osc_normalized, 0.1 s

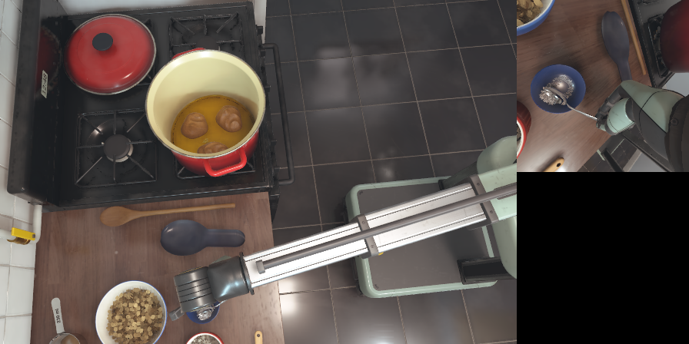R 782 162 45, -48 44 -76, 14 -82 -56, 0, tips 14 40 124, 23 51 126, 6 52 125, -11 43 56. Camera 739 177 1059, -4 -29 -96, -100 10 1

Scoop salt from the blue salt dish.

[0.000, 0.000, 0.000, 0.000, 0.000, 0.000, 1.00, 0.000, 0.000, 0.000, 0.000, 0.000, 0.000, 0.000, 0.000, 0.000, 0.000, 0.000, 0.000]
